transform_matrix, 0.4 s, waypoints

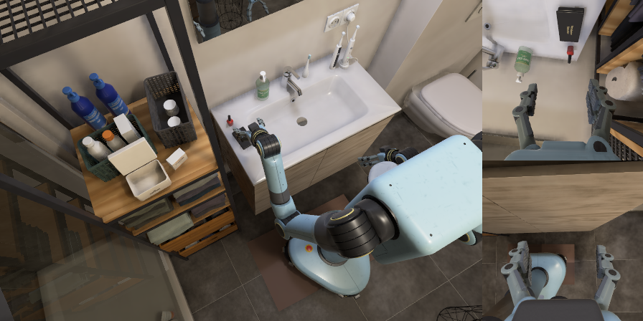R 278 -239 844, 50 0 -86, 1 -100 0, 104. L 560 267 1117, 79 -5 -62, -1 100 -9, 85. Camera 19 517 2094, 39 -15 -91, -46 -89 -5
right matrix: 0.864 0.006 0.503 0.278 0.007 -1.000 0.001 -0.239 0.503 0.003 -0.864 0.844; gripper: 0.104
left matrix: -0.618 -0.012 0.786 0.560 -0.080 0.996 -0.048 0.267 -0.782 -0.093 -0.616 1.117; gripper: 0.085

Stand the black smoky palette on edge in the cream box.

right matrix: 0.864 0.006 0.503 0.278 0.007 -1.000 0.001 -0.239 0.503 0.002 -0.864 0.844
left matrix: -0.899 -0.082 0.430 0.565 -0.068 0.997 0.048 0.260 -0.433 0.014 -0.901 0.997
